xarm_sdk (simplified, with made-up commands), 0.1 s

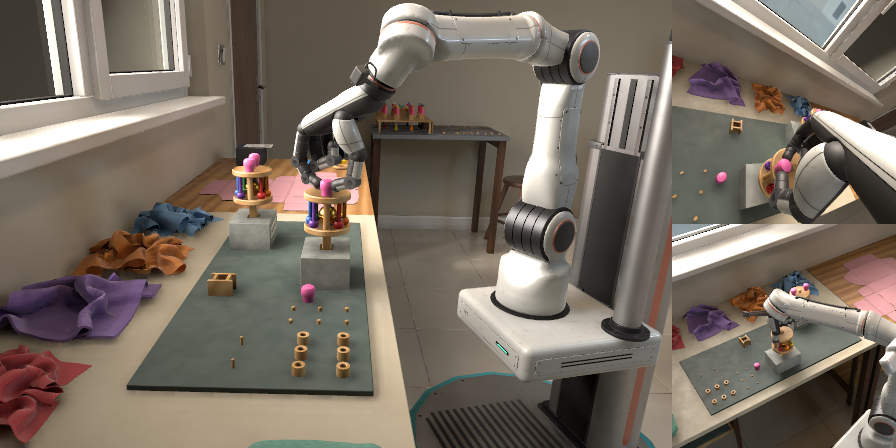R 548 55 189, 1 1 -100, 67 -74 0, 9, tips 24 44 155, 25 85 156, 9 64 89, -14 60 80, -31 60 72. Base. Camera 745 937 410, -23 -93 -30, -97 23 1
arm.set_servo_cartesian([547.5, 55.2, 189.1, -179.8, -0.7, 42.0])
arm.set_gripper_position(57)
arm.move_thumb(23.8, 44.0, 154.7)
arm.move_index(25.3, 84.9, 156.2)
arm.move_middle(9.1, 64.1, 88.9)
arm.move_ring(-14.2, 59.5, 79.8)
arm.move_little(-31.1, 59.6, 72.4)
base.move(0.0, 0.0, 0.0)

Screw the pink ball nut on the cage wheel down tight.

arm.set_servo_cartesian([547.1, 56.1, 188.5, -180.0, 0.4, 25.0])
arm.set_gripper_position(0)
arm.move_thumb(24.2, 48.8, 152.9)
arm.move_index(25.9, 80.1, 154.9)
arm.move_middle(9.1, 64.3, 88.7)
arm.move_ring(-14.2, 61.5, 78.8)
arm.move_little(-30.2, 59.0, 72.3)
base.move(0.2, 0.0, 0.0)
